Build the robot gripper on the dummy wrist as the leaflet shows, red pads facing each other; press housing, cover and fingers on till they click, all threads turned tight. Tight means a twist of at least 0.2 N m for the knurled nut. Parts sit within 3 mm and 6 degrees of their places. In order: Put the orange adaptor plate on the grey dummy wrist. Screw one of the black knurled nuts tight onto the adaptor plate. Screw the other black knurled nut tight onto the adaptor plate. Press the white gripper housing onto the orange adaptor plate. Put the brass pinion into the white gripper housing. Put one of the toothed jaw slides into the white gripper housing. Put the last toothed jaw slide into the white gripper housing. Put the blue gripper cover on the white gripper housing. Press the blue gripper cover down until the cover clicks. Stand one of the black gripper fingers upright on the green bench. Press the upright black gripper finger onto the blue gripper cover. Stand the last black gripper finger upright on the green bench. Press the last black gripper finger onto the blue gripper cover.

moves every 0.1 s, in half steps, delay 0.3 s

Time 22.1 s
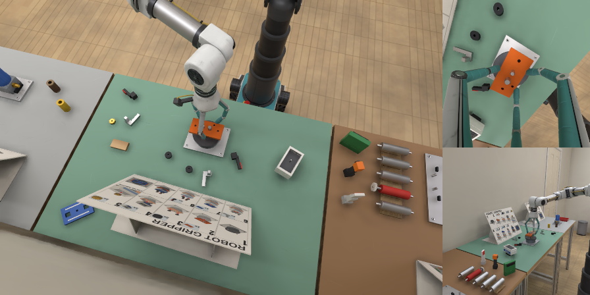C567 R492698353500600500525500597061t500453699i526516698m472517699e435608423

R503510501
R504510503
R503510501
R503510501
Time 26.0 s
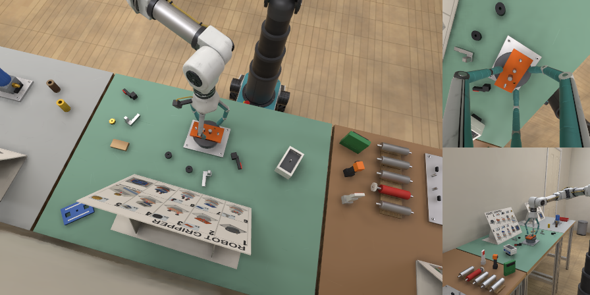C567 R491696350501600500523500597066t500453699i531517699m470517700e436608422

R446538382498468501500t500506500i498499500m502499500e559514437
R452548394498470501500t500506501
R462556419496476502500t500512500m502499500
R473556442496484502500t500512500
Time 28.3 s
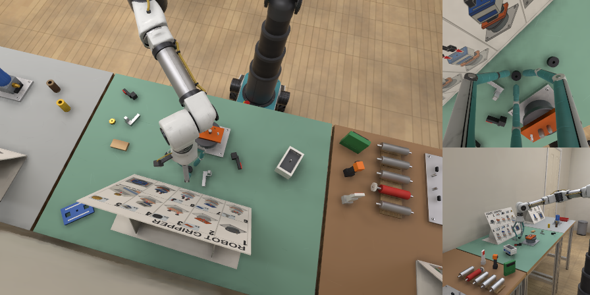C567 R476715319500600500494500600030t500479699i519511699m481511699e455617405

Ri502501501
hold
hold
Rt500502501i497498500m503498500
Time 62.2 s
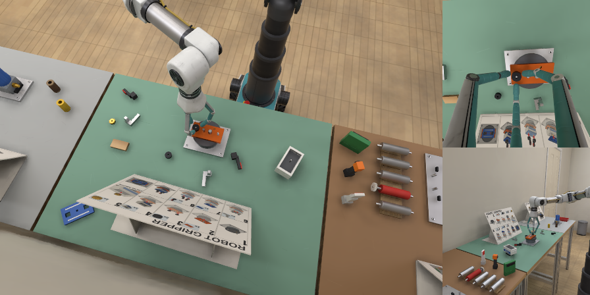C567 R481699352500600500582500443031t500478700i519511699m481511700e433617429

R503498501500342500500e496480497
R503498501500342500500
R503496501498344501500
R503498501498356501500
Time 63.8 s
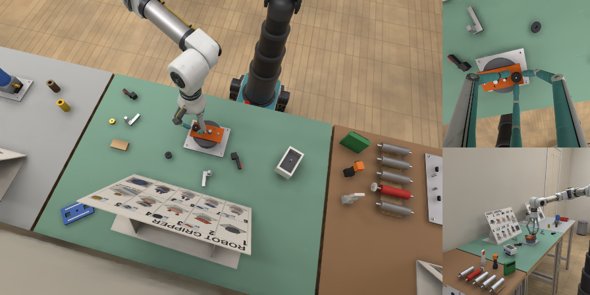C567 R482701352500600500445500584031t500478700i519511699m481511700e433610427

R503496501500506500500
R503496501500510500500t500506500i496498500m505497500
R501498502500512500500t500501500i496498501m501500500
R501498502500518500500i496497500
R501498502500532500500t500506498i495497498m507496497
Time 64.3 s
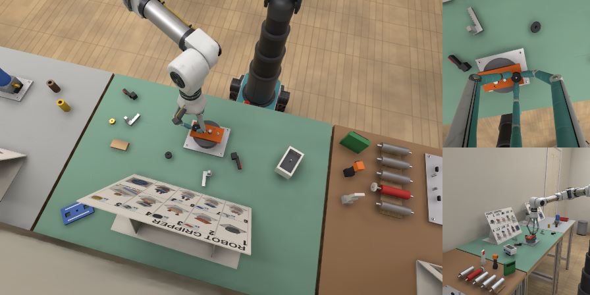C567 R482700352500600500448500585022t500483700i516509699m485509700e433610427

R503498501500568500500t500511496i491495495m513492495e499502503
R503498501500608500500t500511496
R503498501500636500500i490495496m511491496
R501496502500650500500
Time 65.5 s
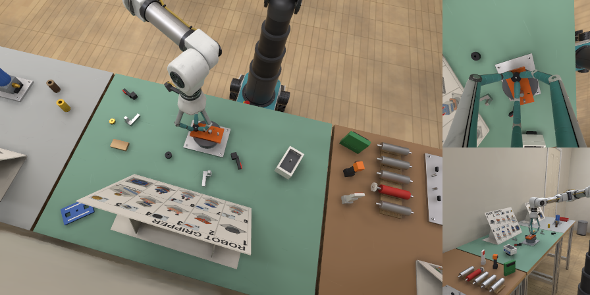C567 R482701352500600500596500527019t500484699i513508699m487509699e433616429

R503496501500656500500t500514496i487491495m514486494e502516504
R503498501500654500500
R503496501501654502500i488491495
R501498502500654500500t500512496i490493496m511487495
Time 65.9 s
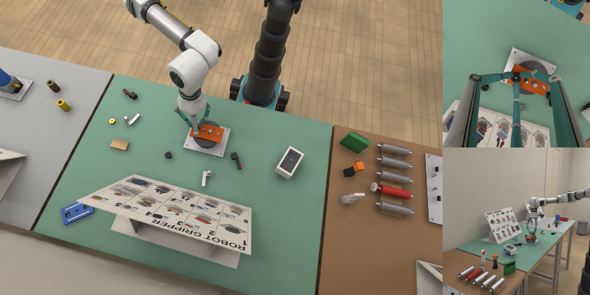C567 R482701352500600500582499443019t500484699i513509699m487509700e433619430

R501496502500654500500t500510497i493495497m508489496e503520505
R502498504500654500500m508488496
R504498503500654500500
R504498503500656500500t500511496i491497497e504520505
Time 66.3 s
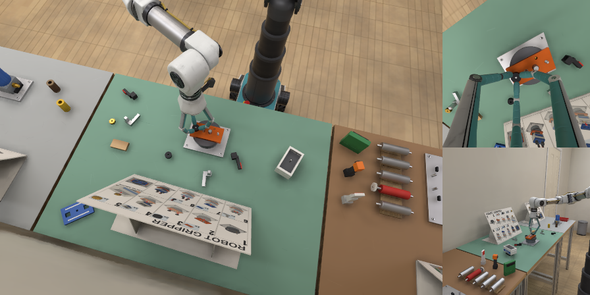C567 R481700352500600500509500400019t500484700i514507699m487509700e434622430

R504496500498656501500i487496496m509492496
R504496498498648501500t500511496i483496495m511493495
R505496496498606501500t500512496i480496494m512492495
R502496499500560500500i481499495m515488494
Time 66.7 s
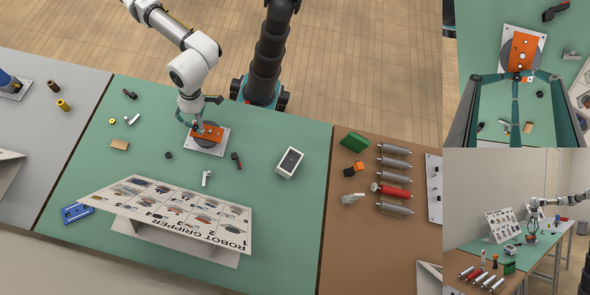C567 R481701352500600500429500429019t500485699i518506699m487505699e435625431

Ri481501495m517491494
R497498499t500509498i481503495
Rt500504499i488499496m513498496
Rt500505499i487498496m515497496
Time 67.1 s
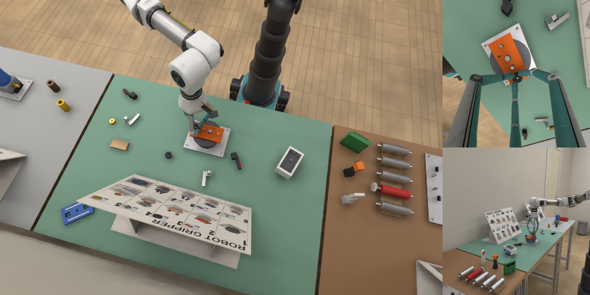C567 R482700352500600500405500469012t500491697i514502698m486502698e436627431

R501498502t500506498i485498495m516496495
hold
hold
hold
R503498501500500500500
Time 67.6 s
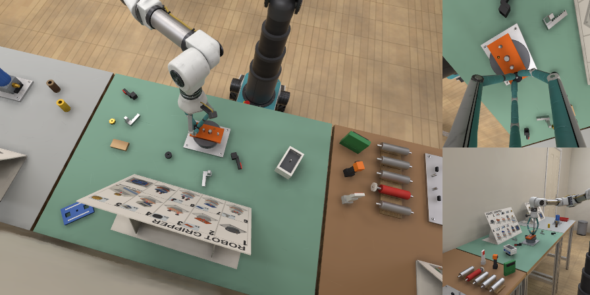C567 R482700352500600500405500470012t500491697i514502698m486503698e435627431

hold
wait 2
R500502500498480501500i486498495
R498504501498458501500t500500499i491501497m509500497
R495506503498428501500t500490501i501507500m499506500
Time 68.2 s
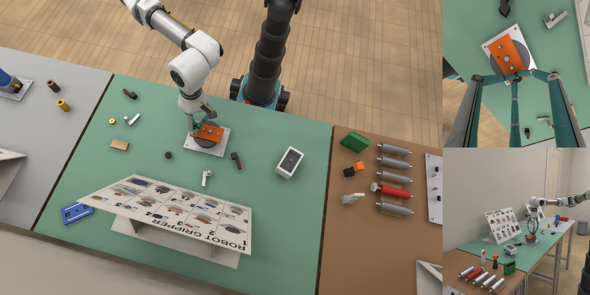C567 R482700352500600500405501470012t500491697i514502698m486503699e436627431

R493508503501406502500t500484502i508510501m493510501
R493508503501390502500t500482503i509510502m491512502
R495508503501384502500t500489502i509508502m491509502e492482502
R499500503500396500500t500498501i503502501m497503501e492480502
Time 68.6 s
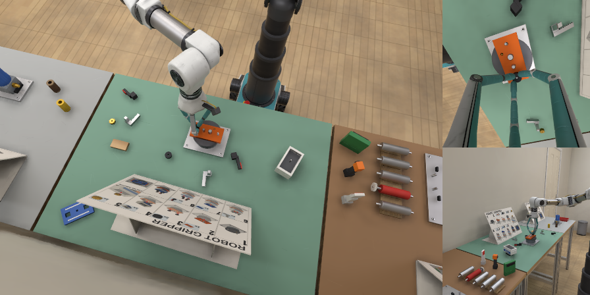C567 R481700352500600500419500441021t500483698i515507698m485506698e435626431

R502500504500414500500t500501500m501500500
R501498502500446500500i499498500
R503498501500472500500
Rm500499500
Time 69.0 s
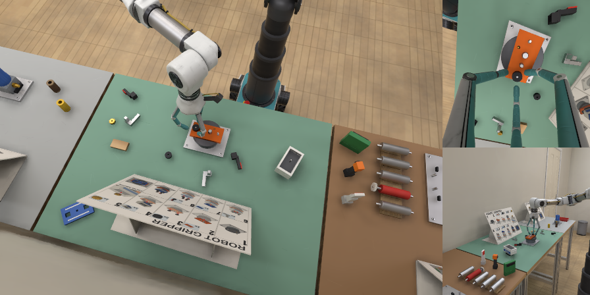C567 R480701352500600500467500406041t500474700i523514700m477514700e434624431

hold
R503498501
hold
R503498501500502500500t500505500i495497500m505497500
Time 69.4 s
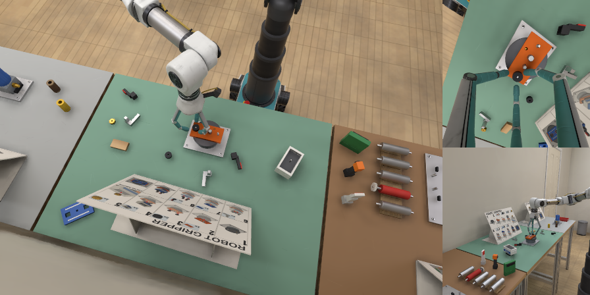C567 R480701352500600500479500402039t500474699i523513700m478512700e434623431

R503498501500506500500
R504498503500508500500t500505500i495497500m505497500
R504498503500510500500t500505500i499500500m505497500
R502498504500514500500t500505500m505497500
R501498502500522500500t500505500m505497500
R501498502500538500500t500505500m505497499
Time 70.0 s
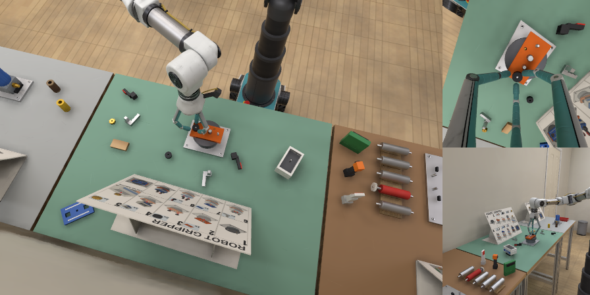C567 R481702352500600500476500403028t500480699i518510700m483509700e434624431

R503498501500558500500t500505500m505497499
R505496502500574500500t500504499i494497498m505497498
R506496499498584501500t500511495i483490494m514492494e503510501
R506496499498586501500t500519492i473485489m523487489
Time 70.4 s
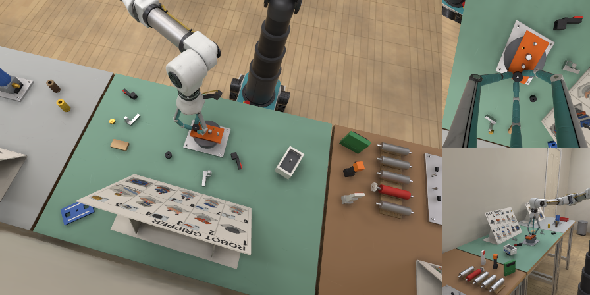C567 R480702352500600500462500408021t500485700i519511700m488506700e434625432

R506496499498588501500t500522491i470485487m526484487
R505496497500588500500i468488487m523484488
R506496495500588500500i466492488m521482489
R506496493500574500500i465494488m519480489
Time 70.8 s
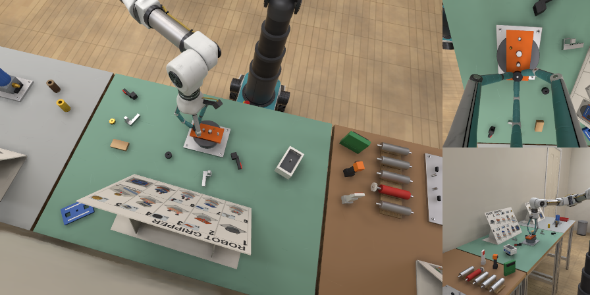C567 R481702353500600500424500435017t500487699i520506699m492507699e435627432

R503494492498548501500i464496487m518479489
R503494492
Ri462497487m517478489
hold
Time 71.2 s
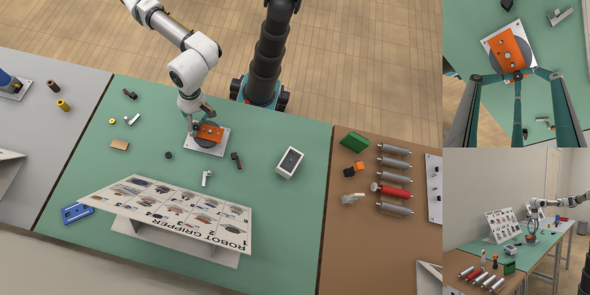C567 R481702353500600501403500475018t500487698i522504699m494508698e436629432

Rt501520492i461499487m516476489
hold
Rt501520492i461500487m516475489
Rt501515495i472493491m513482492
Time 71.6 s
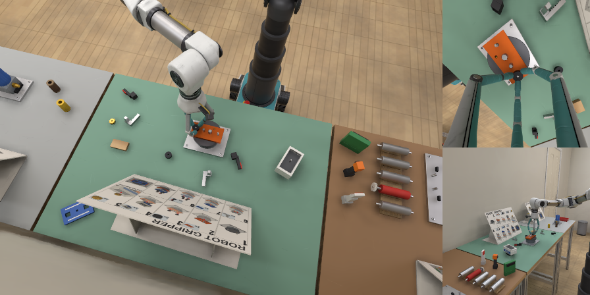C567 R481702353500600500402500480018t500487698i522505699m494508698e436630432

Rt500505499i490500498m505494498
Rt500499500i501500500m500501500
R501492493i501501500m499501500
Rt500499499i502502500m499501499
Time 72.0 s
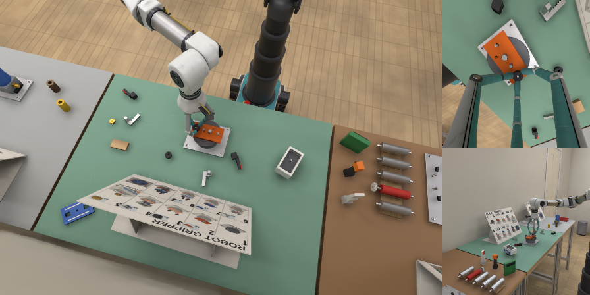C567 R481702353500600500402500480018t500486699i521505700m493508699e436630432

R501492497t500500499i503502500m500500499
Rt500496499i505504500m496502499
Rt500495500i501504500m490503500
Rt500494500i498504500m490502500
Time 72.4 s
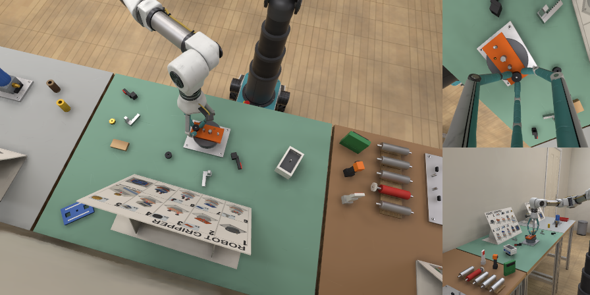C567 R481701352500600500402500481026t500482699i524507700m489510699e436629432

Rt500497501i495502500m494501501
Rt500499501
Ri497500500
Rm501499500
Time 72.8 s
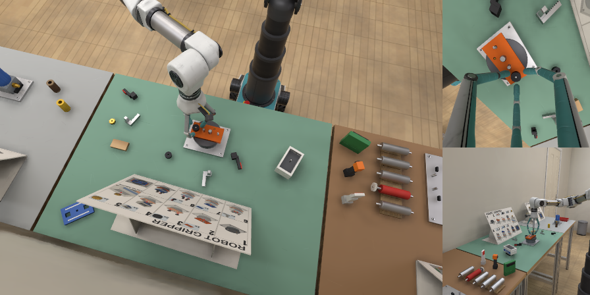C567 R481701352500600500402500481037t500476699i523512700m479512699e436629432

R503490501t500497500i503502500m497501500
R503478501i503502500e495486498
R500462500500492500500t500497500
R496450495500478500500
R489450490500456500500
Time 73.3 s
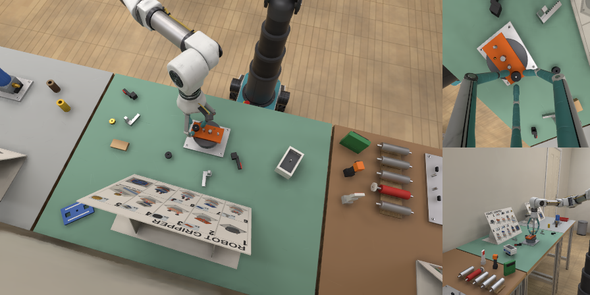C567 R481700352500600500402500481040t500474700i523513700m477513700e436629432

R479458483500432500500
R472472478500412500500
R466484474500396500500
R464492471500388500500e498472487
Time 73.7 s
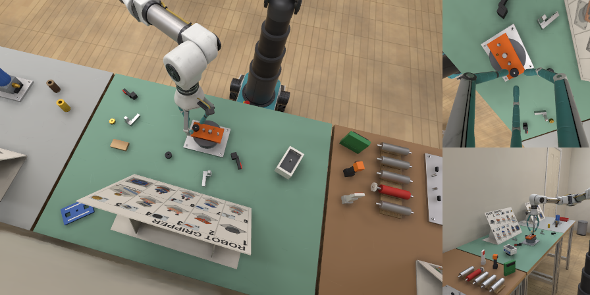C567 R479692350500600500408500461042t500473700i524513700m476514700e434624431

R463500469501384502500
R463504469501384502500
R463510469500382500500
R463514469500382500500
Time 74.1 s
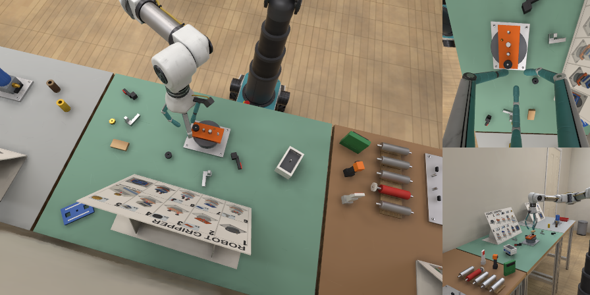C567 R473691346500600500446500416042t500473700i524513700m476513700e434620429

R463520469500382500500
R464524471498384501500
R466530470498384501500e508494485
R467536472498390501500
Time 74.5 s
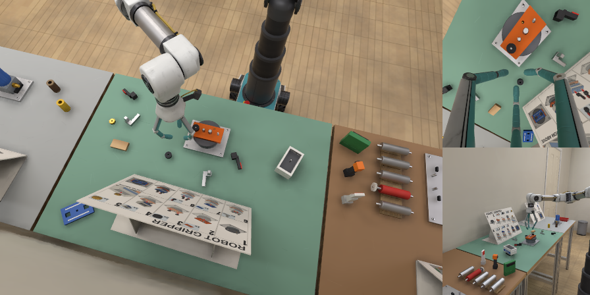C567 R467694340500600500510500401042t500473700i524513700m476513700e435619427

R467542473498398501500
R474548477498412501500
R478552482498428501500
R486550489499448503500
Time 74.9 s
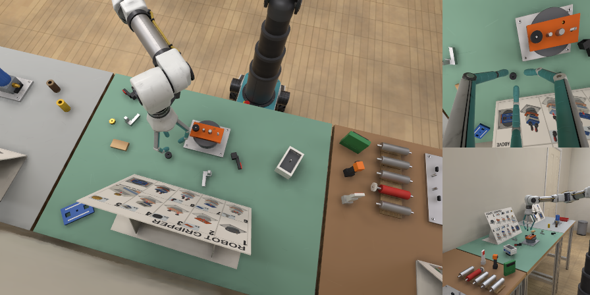C567 R461700335500600500567500426042t500473700i524513700m476513700e437618424

R493544494501468502500
R499530498
R500514500
R501504502498498501500
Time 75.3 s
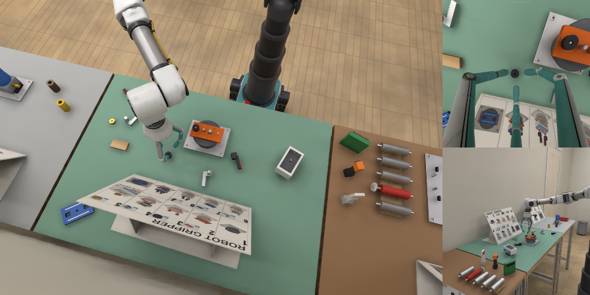C567 R457708333500600500588500453042t500473700i524513700m476513700e439621422

hold
hold
hold
hold
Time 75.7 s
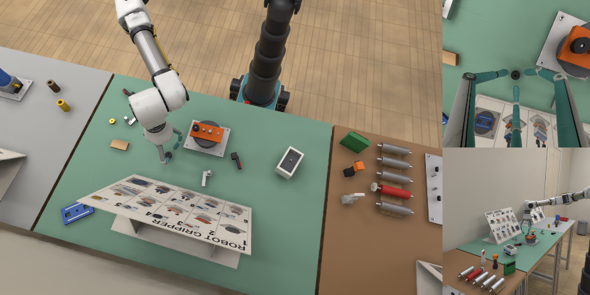C567 R457710332500600500589500455042t500473700i524513700m476513700e440622422

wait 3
R502504499t500501500i499499500m502499500
R499510498t500506498i493496498m507496498
R499522498t500503500i498499500m502499500
R499528498t500502499i497498499m503498499
R502526499t500506499i493496498m508496498
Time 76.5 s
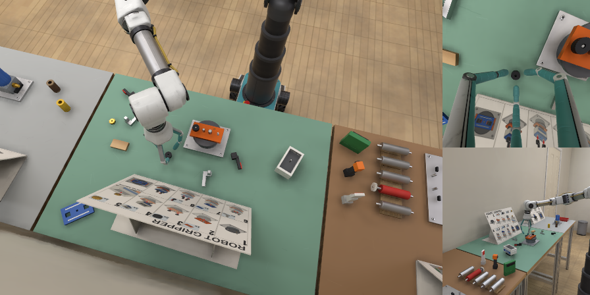C567 R457711332500600500589500455037t500475699i522512699m479512699e440622422

R502520499t500501500i498499500m502499500
R503510501t500504500i494497499m506497499
Rt500497501i504503502m495503502
Rt500498501
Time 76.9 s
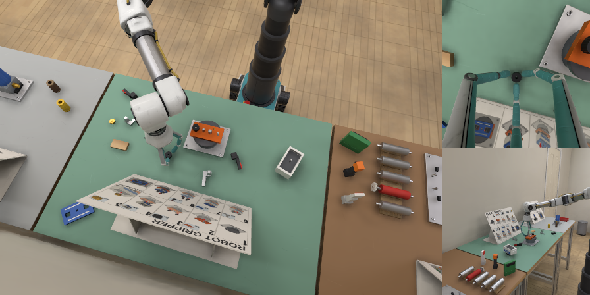C567 R457716332500600500589500455024t500480698i516509698m485509698e441624421

Ri505503501m495503501
Ri502501500m498501500
hold
Rt500505500i496497500m504497500
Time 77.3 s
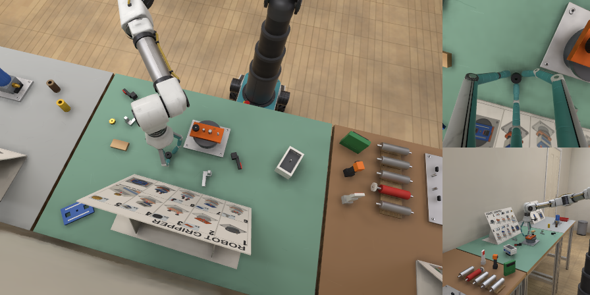C567 R457717332500600500589500455033t500477700i520512699m480512700e441625421

hold
Rt500505500i496498500m504498500
Rt500505500i496498500m504498500
Rt500505500i496498500m504498500
Rt500501500i496498500m501500500
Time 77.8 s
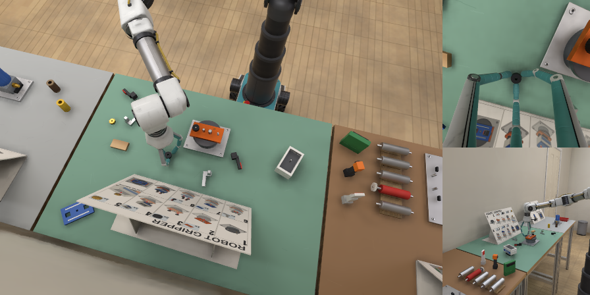C567 R457717332500600500589500455024t500482700i516509699m484509699e441625421

Rt500504498i496497498m505497498
Rt500509497i490494496m511493496
Rt500514495i485491493m516490493
Rm516490494
Rt500512496
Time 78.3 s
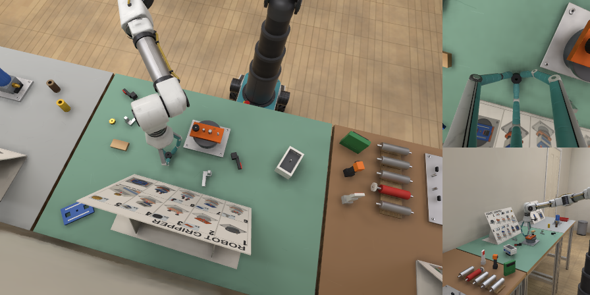C567 R457717332500600500589500455020t500485699i514508699m485509700e441625421

Ri486492495
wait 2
R503484501
R504468503500498500500
R511446504500484500500e489472501
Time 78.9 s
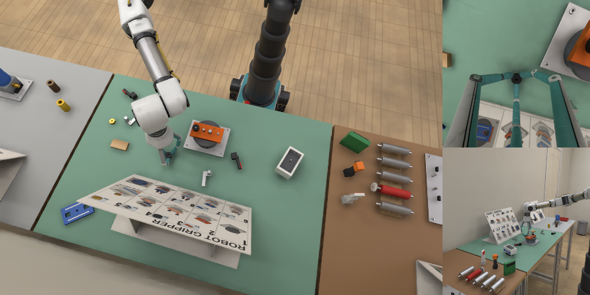C567 R457717332500600500589500455019t500486699i514508699m486509699e441625421

R524432509500466500500
R539428513500438500500
R551434518502416499500i485493495m516490493
R560442520502398499500
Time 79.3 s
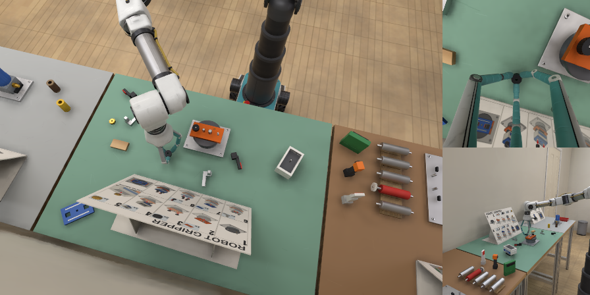C567 R458710332500600500592500462019t500486699i514508699m486509699e440621422

R568452523502388499500
R571460524500382500500e496476495
R572466526500380500500e496474495
R572472526500380500500
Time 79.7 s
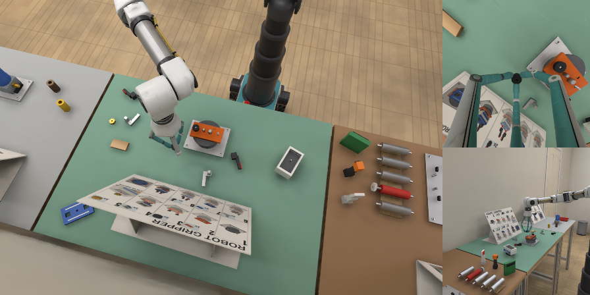C567 R467700335500600500599500513019t500486699i513508699m486509699e438617422

R574476525500380500500
R573480523500380500500
R573482523500380500500
R571486524502380499500
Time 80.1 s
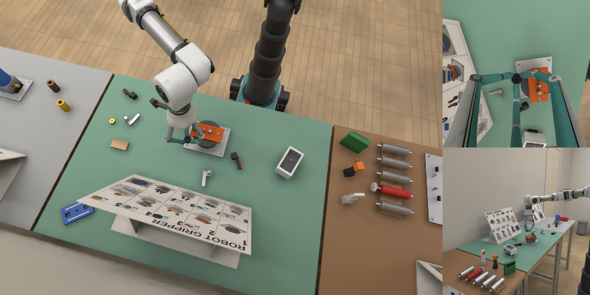C567 R478696339500600500568500573019t500486699i513508699m486509699e438613421

R571490524502382499500e510490484
R566494522500388500500e510490484
R560498520500398500500e509492487
R552504517500414500500e510498489
